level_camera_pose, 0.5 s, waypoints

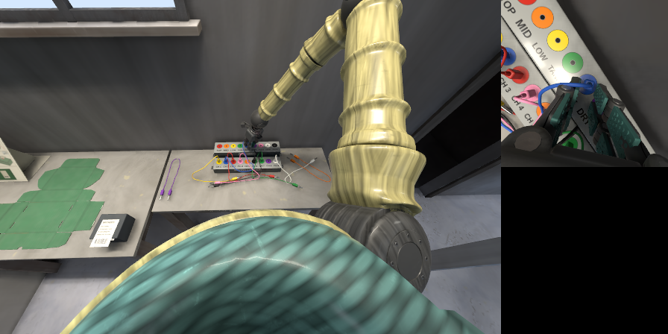R -5 723 682, -21 96 21, 75 2 66, 23. Base. Head -30 54. Camera 834, 0 81 58, 100 0 0
R499681420479596521575502566023 B500500500 E500500

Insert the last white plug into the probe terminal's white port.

R504669414479596520575502566023 E501499
